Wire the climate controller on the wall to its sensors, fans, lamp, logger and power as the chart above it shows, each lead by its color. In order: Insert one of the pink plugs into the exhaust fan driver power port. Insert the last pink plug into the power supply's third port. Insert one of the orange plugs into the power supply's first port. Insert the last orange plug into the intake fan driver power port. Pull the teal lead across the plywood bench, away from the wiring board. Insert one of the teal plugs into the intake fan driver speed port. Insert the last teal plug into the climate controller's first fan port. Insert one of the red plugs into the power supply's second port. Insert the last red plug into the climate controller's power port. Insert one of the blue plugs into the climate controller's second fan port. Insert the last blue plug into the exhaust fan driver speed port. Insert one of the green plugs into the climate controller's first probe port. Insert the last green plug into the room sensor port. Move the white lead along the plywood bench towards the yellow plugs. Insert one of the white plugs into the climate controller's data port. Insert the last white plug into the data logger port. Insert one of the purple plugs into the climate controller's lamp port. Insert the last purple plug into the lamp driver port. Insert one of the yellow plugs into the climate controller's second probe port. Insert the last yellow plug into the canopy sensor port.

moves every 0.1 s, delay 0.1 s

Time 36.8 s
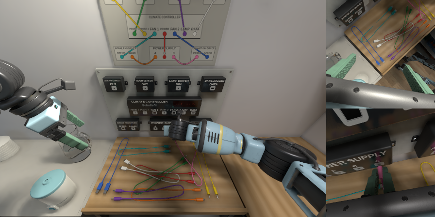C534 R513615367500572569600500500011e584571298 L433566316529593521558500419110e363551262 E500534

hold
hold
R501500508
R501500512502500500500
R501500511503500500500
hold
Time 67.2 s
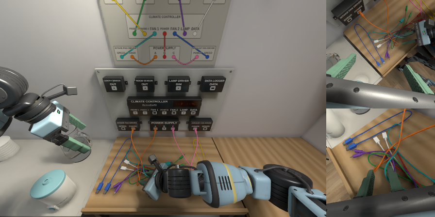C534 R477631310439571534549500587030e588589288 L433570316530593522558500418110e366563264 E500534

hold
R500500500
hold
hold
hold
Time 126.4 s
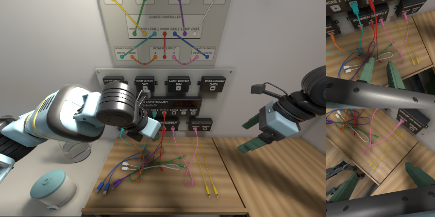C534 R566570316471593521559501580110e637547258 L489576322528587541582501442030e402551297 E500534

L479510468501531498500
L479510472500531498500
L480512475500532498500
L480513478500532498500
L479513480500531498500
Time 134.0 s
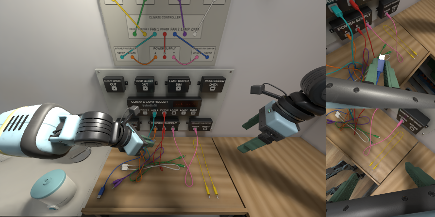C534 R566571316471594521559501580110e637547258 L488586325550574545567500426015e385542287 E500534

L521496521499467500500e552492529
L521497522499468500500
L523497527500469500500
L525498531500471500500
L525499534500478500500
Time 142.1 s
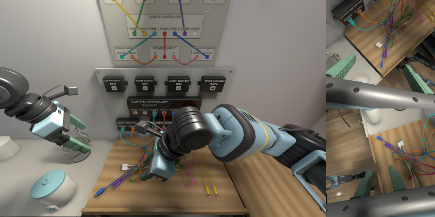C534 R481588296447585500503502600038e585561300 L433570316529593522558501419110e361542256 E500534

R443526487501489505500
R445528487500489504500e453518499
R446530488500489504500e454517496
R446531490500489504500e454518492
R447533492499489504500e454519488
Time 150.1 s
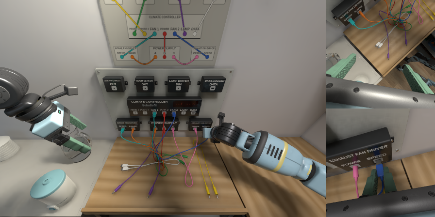C534 R561615364503571571600499497015e618579274 L433571316529593522558501419110e361542256 E500534

R500500508
R500500507
hold
hold
hold
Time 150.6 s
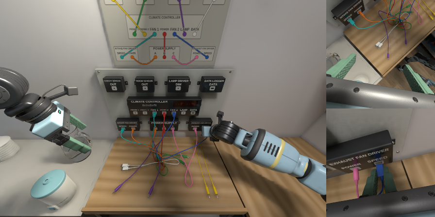C533 R561615366503571570600499496015e617579276 L433570316529593522558501419110e361542257 E500534

R500500509502500500500
R500500512
R500501512
R500501510503500500500
R500500506502500500500e501498501
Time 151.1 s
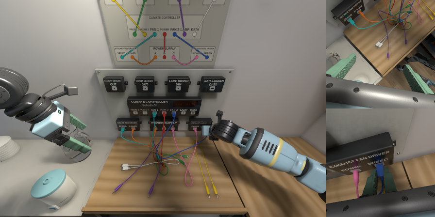C533 R561615368503571570600499496015e616579277 L433570316529593522558501419110e361542257 E500534

R500500503501500500500
R500500501
R500500499
hold
hold
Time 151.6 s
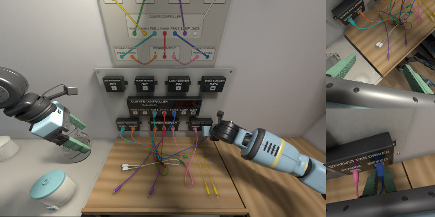C534 R561615367503571571600499496015e617578276 L433570316529593522558501419110e361542256 E500534

hold
R499500499500500500500
hold
hold
hold
R500500499500500500513
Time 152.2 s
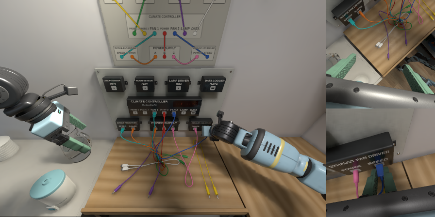C534 R561615367503570571600499496015e617578276 L433570316529593522558501419110e361542256 E500534

hold
hold
hold
R500497496
R500490489
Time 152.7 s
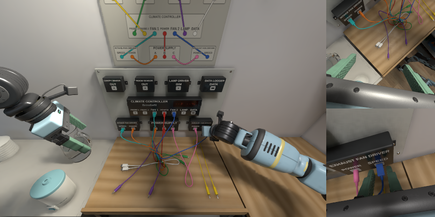C534 R561615366503570571600499496028e617578276 L433570316529593522558501419110e361542256 E500534

R499483481
R499479473
R497480464500499500506
R492484453499497500500e516491486
R480489449499494500500e511494489
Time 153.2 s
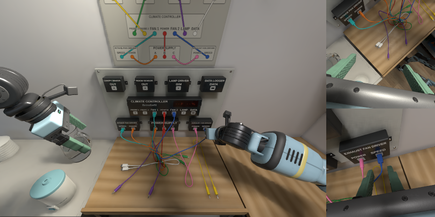C534 R560606352502570571600499497034e622575272 L433570316529593522558501419110e361542256 E500534

R465494453499489500500e500501498
R452501459499485500500e491508507
R445507463498483500500e483512514
R444510466498483500500e479515515
R445515467499483500500e476518514
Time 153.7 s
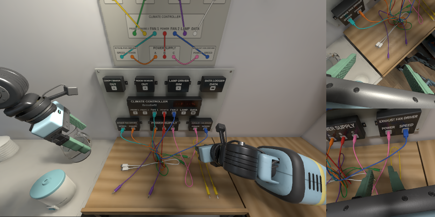C534 R538605329486572568598500521034e621577272 L433570316529593522558501419110e361542256 E500534

R450523471499484500500e476521511
R455529479499486500500e477522508
R465533493499489500500e481519504
R479536508499493500500e488515499
R491538519e494512496
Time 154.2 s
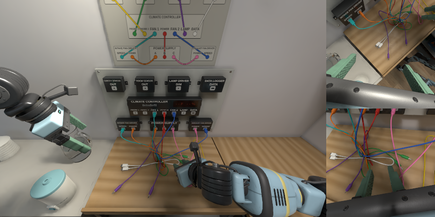C534 R516617318470573562590500543034e609587277 L433571316529593522558501419110e361542256 E500534

R498537524e496510496
R503530525e499506497
R511521523e505500496
R518512518e511495494
R522506510e516493492
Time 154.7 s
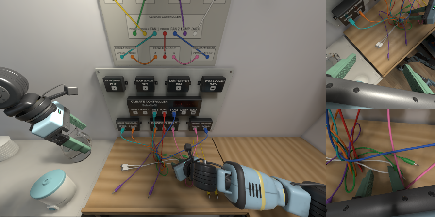C534 R516635331469573561589500546034e607592276 L433570316529593522558501419110e361542256 E500534

R522503504
R520501501
R515501500
R508501500
hold
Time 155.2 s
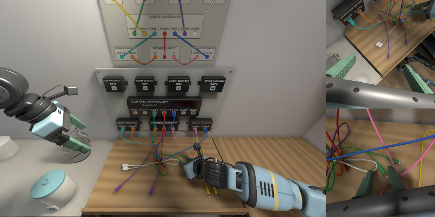C534 R526636332469573561589500546034e615588271 L433570316529593522558501419110e361542256 E500534

hold
R499499502496500498500
R499498503491500495500
R498497505484500492500
R497496506479500489500
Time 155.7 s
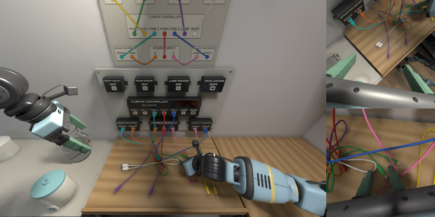C534 R526636333471578556589500546034e613587274 L433570316529593522558501419110e361542256 E500534

R496494506477500488500
R496494504478500489500
R497495503483500492500e477485522
R499496502488500495500
R500498501494500497500
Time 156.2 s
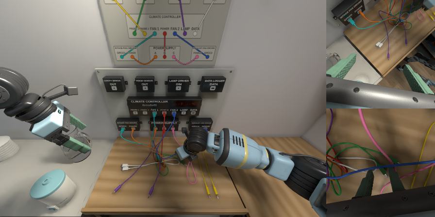C534 R524633335488596524589500546034e601578288 L433570316529593522558501419110e361542256 E500534

R500499500
hold
R500500500500500500500
R500500500501500500496
R501501499504500502500
R503501497509500505500
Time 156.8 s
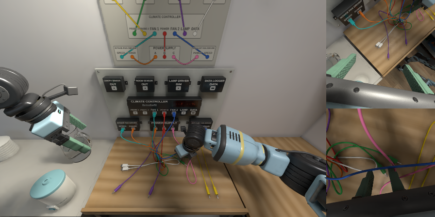C534 R524633336490598519589500546030e598577290 L433570316529593522558501419110e361542256 E500534

R505501494517500508500
R506501491522500511500
R506501490524499513500
R505501492524499513500
R501508499518500509500
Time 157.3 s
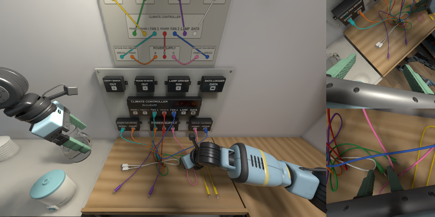C534 R527633332475585547589500546030e612582278 L433570316529593522558501419110e361542256 E500534

R497516506510500505500
R496518509505500502500
R497516507
R498514505500500500500
R498513503e496502502
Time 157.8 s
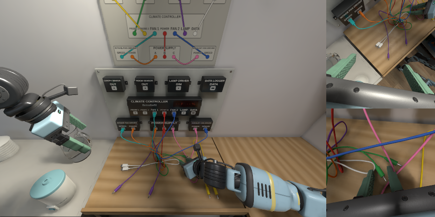C534 R526640334468572562589500546030e614590270 L433570316529593522558501419110e361542256 E500534

R499508502
hold
hold
hold
R499502503
R498501504500500500470
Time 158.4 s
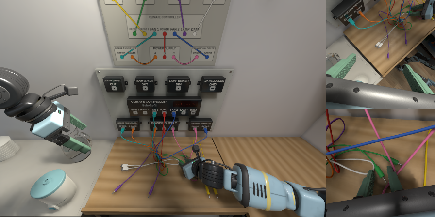C534 R525643335467572562588500547030e613590271 L433571316529593522558501419110e361542256 E500534

R498501505
R499501503
hold
R499500500
R495495495
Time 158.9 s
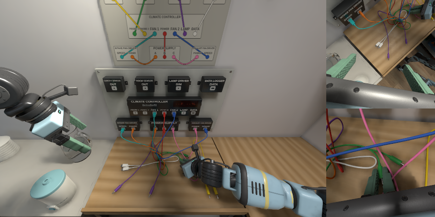C534 R525643336467571562588500547010e613590272 L433571316529593522558501419110e361542256 E500534

R490488489499499500500
R485482482499494500500
R482481476500488500500
R481484470500482499500
R482489467499477499500
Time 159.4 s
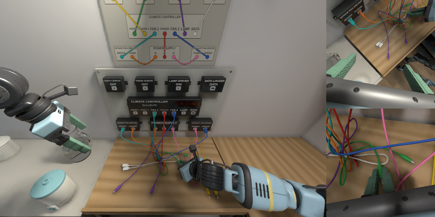C534 R519636329462572558584500554010e613589273 L433570316529593522558501419110e361542256 E500534

R486495466499473499500e512480502
R490501466499471499500e513477502
R494505467499470499500e512477503
R497507468499471499500e509477505
R498508472499474499500
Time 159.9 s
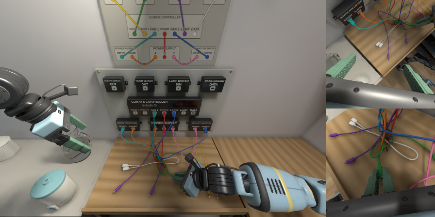C534 R513634313443573537554500584010e618579274 L433571316529593522558501419110e361542256 E500534

R499507477499478499500
R499510483499484499500
R499512489500490500500
R500514495500495500500
R500513498
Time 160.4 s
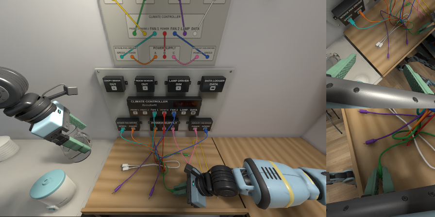C534 R512639300434574510516500599010e619572277 L433570316529593522558501419110e361542256 E500534

R500508499
hold
hold
hold
R500501500500499499513
